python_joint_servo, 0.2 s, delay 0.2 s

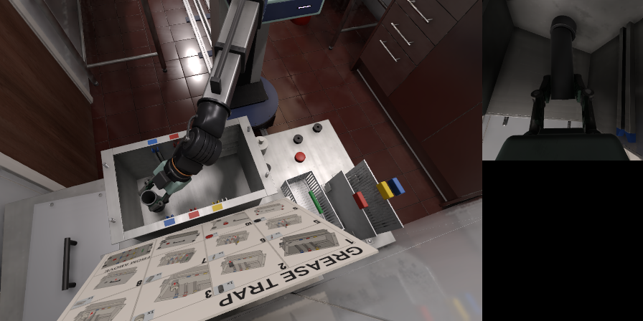R joints 32 83 150 126 -40 -56 -132, 693 -554 113, 12 -71 -69, 92 33 -19, 39. Torso joints 589. Camera 931 -418 767, -38 19 -91, 32 95 6
arm.servo_j([0.566, 1.455, 0.150, 0.126, -0.705, -0.981, -2.303])
arm.gripper.move(0.039)
torso.move(0.589)

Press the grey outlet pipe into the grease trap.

arm.servo_j([0.582, 1.455, 0.146, 0.122, -0.647, -0.927, -2.287])
arm.gripper.move(0.029)
